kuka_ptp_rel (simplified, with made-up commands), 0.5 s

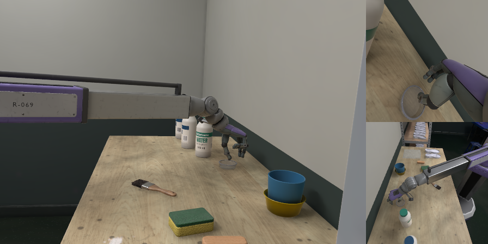R joints 23 86 325 162 46 -165, 896 -389 946, 0 -17 -99, 84 -53 9, 37, tips 15 22 122, 24 74 123, 6 73 123, -9 31 79, -19 32 71. Torso joints 689. Camera -204 -852 1290, 83 53 -19, 55 -84 4

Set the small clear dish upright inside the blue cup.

PTP_REL {A1 0.03, A2 -0.91, A3 -1.3, A4 0.01, A5 -1.18, A6 0.45}
GRIP(21.8)
SET_thumb({thumb_x 0.2, thumb_y 8.7, thumb_z -1.0})
SET_index({index_x -1.0, index_y -5.2, index_z 0.0})
SET_middle({middle_x 0.0, middle_y -5.4, middle_z -1.0})
SET_ring({ring_x -0.1, ring_y -0.1, ring_z -3.0})
SET_little({little_x 0.6, little_y -0.2, little_z -2.4})
